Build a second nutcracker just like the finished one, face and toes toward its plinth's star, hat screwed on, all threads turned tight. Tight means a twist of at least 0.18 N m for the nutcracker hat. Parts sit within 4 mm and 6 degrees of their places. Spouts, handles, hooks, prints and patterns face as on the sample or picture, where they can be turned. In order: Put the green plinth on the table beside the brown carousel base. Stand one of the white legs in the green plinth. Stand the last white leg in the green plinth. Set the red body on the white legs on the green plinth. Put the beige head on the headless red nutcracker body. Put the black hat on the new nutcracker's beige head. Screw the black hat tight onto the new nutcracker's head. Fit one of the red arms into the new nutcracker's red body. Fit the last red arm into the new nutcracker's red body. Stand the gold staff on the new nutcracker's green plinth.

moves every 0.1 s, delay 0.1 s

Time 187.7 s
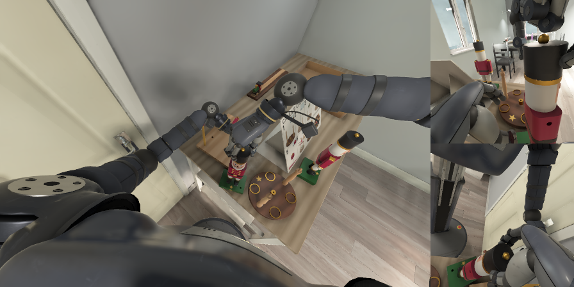C556 R522603311500600500409500459045t515516624i523576625m506576625r490543556l478542551e608537284 L529633328522582447405529505058t515489624i523416625m506416625r490460566l479461560e438615309 E517556

L495512501507487488500
L493515500506487489500
L491517499505487489500
L488520498503485490500
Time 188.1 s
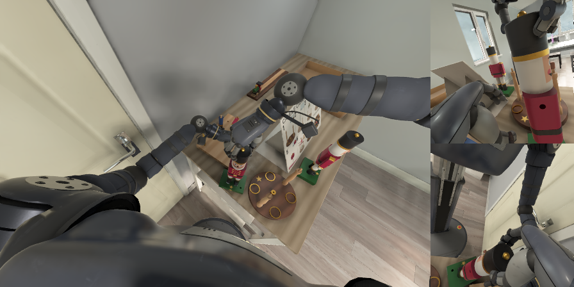C556 R522603311500600500409500459045t515516624i523576625m506576625r490543556l478542551e608537284 L528638328543581460410544493060t515490624i523416625m506416625r490460566l479461560e429622296 E517556

L485523495501484491500
L481526492498484494500
L479527489494484498500
R501503500500499500500 L481525486491485502500
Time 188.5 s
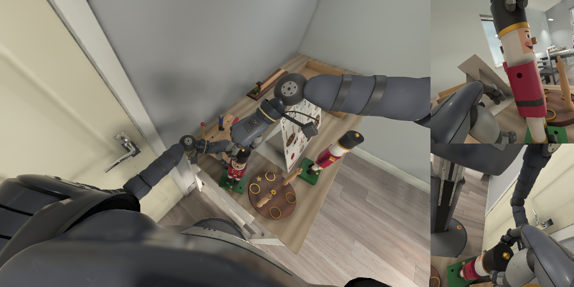C556 R522603311500600500409500459045t515517624i523576625m506576625r490543556l478542551e608537284 L521649327562574474422555471060t515491624i523416625m506416625r490460566l479461560e421627278 E517556

L483523485489487506500
R500503500500498500500 L487519484488490509500
L493516485489492510500
R500503501500498500500t499529492i499485497 L503514488493495507500
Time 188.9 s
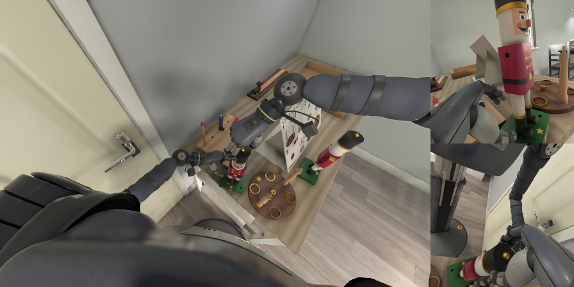C556 R522603311500600500409500458045t515516624i523576625m506576625r490543556l478542551e608537285 L514658321560576474424543451060t515491624i524416625m506416625r490460566l479461560e414627265 E517556

L511511491497498503500
L510506496499500501500
hold
R500503500500499499500
